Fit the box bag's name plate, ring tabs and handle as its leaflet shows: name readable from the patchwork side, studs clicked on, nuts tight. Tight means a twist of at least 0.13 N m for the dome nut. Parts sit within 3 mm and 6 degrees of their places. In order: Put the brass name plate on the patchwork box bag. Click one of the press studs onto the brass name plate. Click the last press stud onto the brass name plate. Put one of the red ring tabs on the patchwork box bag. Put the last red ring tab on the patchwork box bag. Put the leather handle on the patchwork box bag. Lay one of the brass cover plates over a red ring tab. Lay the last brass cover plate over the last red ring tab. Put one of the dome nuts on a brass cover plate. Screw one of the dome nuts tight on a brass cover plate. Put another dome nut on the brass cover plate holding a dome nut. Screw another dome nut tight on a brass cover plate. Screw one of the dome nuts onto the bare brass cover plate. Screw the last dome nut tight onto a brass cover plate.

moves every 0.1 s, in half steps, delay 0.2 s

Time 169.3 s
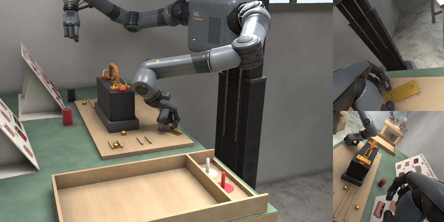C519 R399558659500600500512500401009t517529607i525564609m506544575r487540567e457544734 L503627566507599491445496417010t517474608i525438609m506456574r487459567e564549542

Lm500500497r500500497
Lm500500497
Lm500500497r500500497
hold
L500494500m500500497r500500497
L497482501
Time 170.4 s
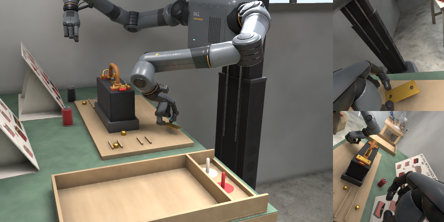C519 R399558659500600500512500401009t517529607i525564609m506544575r487540567e457544734 L501618566507599491445496417010t517473608i525438609m506456565r487458558e564546541

L441394504501472498500
L442394502500452500500
L442398502500438500500
L437408502500432500500
L430422504500430500500e488464503
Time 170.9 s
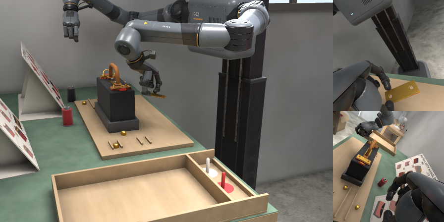C519 R398559659500600500512500401009t517529607i525564609m506544575r487540567e457544734 L486590568509599492464496407010t517473608i525438609m506455564r486458557e556535542

L414440505500430500500e474466510
L401460506502432501500
L392486506502438501500
L399510505499450502500
L432538504499470502500
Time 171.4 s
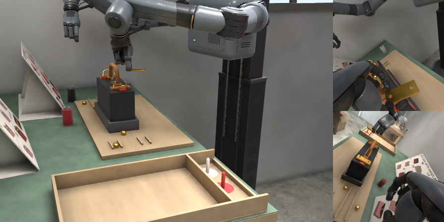C519 R399559659500600500512500401009t517529607i525564609m506544575r487540567e457544734 L464570569512599500529496404010t517473608i525438609m506455564r486458557e549527544

L468552503
L491538500
hold
hold
hold
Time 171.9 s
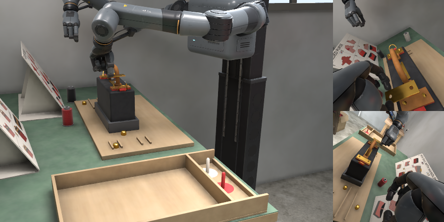C519 R398558659500600500512500401009t517529607i525564609m506544575r487540567e457544734 L448578570512599503551496414010t517473608i525438609m506455564r486458557e540530550

L511512500499498502500
L522522501499496502500
L522524499e520502485
L514520498e512500492
L506510501e503504497
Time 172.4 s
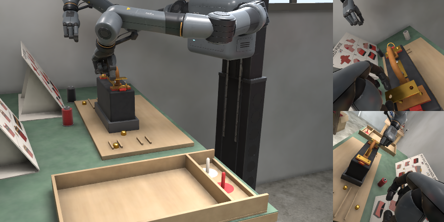C519 R398559659500600500512500401009t517529607i525564609m506544575r487540567e457544734 L450580570511599503553496415010t517473608i525438609m506455564r486458557e543532548

L501504503
hold
hold
hold
hold
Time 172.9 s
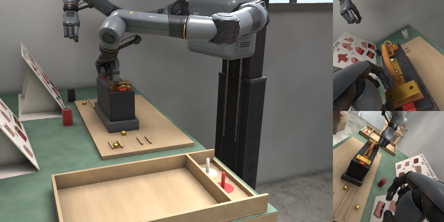C519 R398559659500600500512500401009t517529607i525564609m506544575r487540567e457544734 L452583570511599503553497415010t517473608i525438609m506455564r486458557e545532547

L500500500499500497500
L500504500
L502508501
L502510501
L500510500
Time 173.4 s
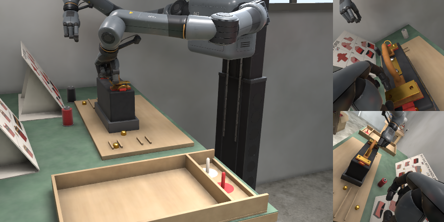C519 R399558659500600500512500401009t517529607i525564609m506544575r487540567e457544734 L452583570512599502553496415010t517473608i525438609m506455564r486458557e545532547

L500510500
L500510500
L500510500
L500508500
hold
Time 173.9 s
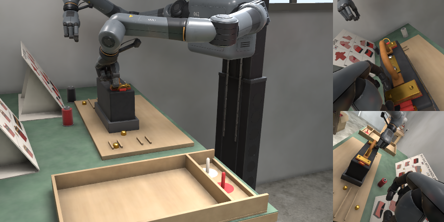C519 R399558659500600500512500401009t517529607i525564609m506544575r487540567e457544734 L452586570512599502553496415010t517473608i525438609m506455564r486458557e545533548

L502500501
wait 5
Lt501495498i499506497
L501500498t500499500i500501500
Lt500501500i500499500
Lt500502500i500498500
L500500500t500503501i500497500
Lt500503500i500495500m500500502r500501501
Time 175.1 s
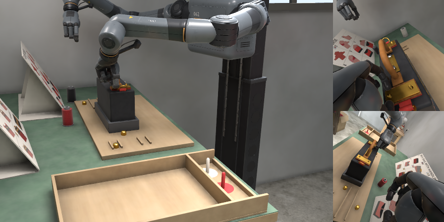C519 R399558659500600500512500401009t517529607i525564609m506544575r487540567e457544734 L452587570512599502553496415011t517474608i525437609m506455564r486458557e545534548

Lt500500499m500501505r500501505
Lm500501505r500501505
L504490495500494500500i500500499m500501505r500501504
L513468482502478501500i500501500m500500505r500501504
L524458462503460503500m500500505r500501504
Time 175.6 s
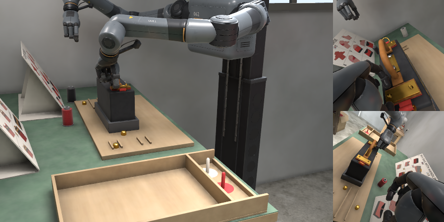C519 R399558659500600500512500401009t517529607i525564609m506544575r487540567e457544734 L452587570512599502553496415014t517475608i526432609m506456568r487459561e545534548

L534474445503444503500
L536498440505432504500m500500502r500500502
L529520445505428504500m500500501e587488473
L521538459503430503500m500500501r500500501e574490483
L514554480503430503500e555496490
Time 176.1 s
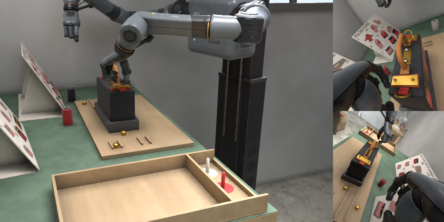C519 R399558659500600500512500401009t517529607i525564609m506544575r487540567e457544734 L459582557506599509587499450014t517475607i526433609m506457574r487460566e562530539

L511566496502430505500e542516495
L509570504501432507500
L507574508501438507500
L504578506500452504500
L500568504498470504500
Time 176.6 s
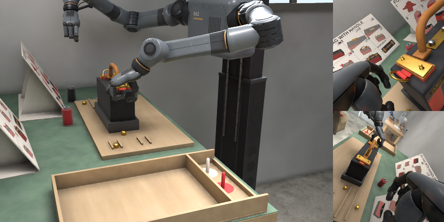C519 R399558659500600500512500401009t517529607i525564609m506544575r487540567e457543734 L463598554495599512599503514013t517475607i526433609m506457575r487460567e577533537

L499538502499486502500
hold
hold
hold
Lt500501502i500498503m500500502
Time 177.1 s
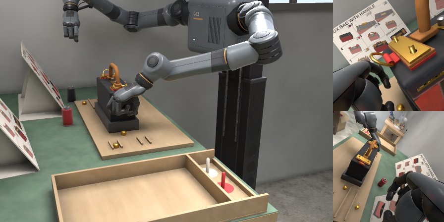C519 R399558659500600500512500401009t517529607i525564609m506544575r487540567e457544734 L463609555491599511594505532013t517475607i526433609m506457575r487460567e577544538

Lt500508510i501488512m500497516
Lt500519515i502473515m500483536
Lt500531513i503470511m500452546
Lt500529506i502476503m500442534
Lm500458514
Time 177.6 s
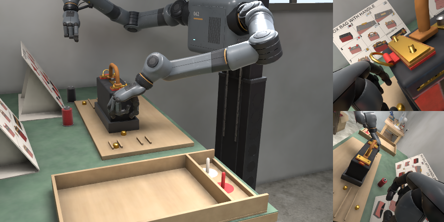C519 R399558659500600500512500401009t517529607i525564609m506544575r487540567e457544734 L463609555491599511595505532039t517487620i527414624m506450601r487460567e577544538

Lt500509498i501494498m500476501
hold
hold
L500478500t501500500i500499500m500500499
L500462500t500494502i500504500m500507500
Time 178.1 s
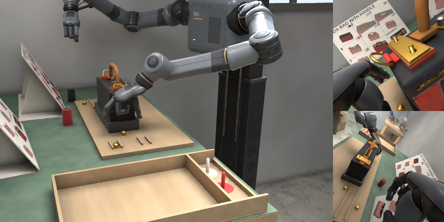C519 R399558659500600500512500401009t517529607i525564609m506544575r487540567e457544734 L463609555491599511595505532096t516513622i529398625m506394625r487460567e577544538

L501498503t500489502i499510500m500512500
L501544503499498502500t500488501i499511500m500513500e496522505
L500562500t500487500i499510499m500512500
L500554500500500500500t500490500i499511500m500512500
L500532500t500489500i499511500m500512500
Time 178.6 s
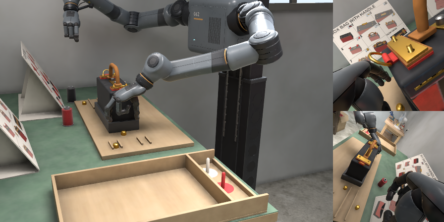C519 R399558659500600500512500401009t517529607i525564609m506544575r487540567e457544734 L463611555490599510594506533077t517501624i528408625m506406625r487460567e577545538

Lt500487500i499512500m500512500
Lt500489500i499512500m500512500
Lt500490500i499512500m500512500
Lt500491500i500505500m500505500
Lt500491500i500504500m500505500
